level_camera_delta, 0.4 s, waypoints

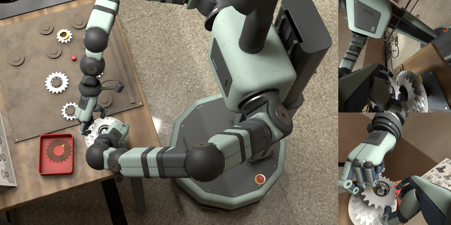R -192 1462 538, 28 93 -21, -61 0 -80, 31, tips 12 9 91, 13 69 91, 5 37 63, -8 34 56. L -141 1462 499, -28 94 21, -61 0 -79, 31, tips 13 -9 91, 13 -69 92, 5 -37 62, -8 -34 56. Base. Camera 2453, 1 93 37, 100 -1 0

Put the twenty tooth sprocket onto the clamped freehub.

R502504499500500500498t501501499i501498500m500500500r499500500 L499503502500500501498t498499500i499501500m500500500r500501500 B500500500
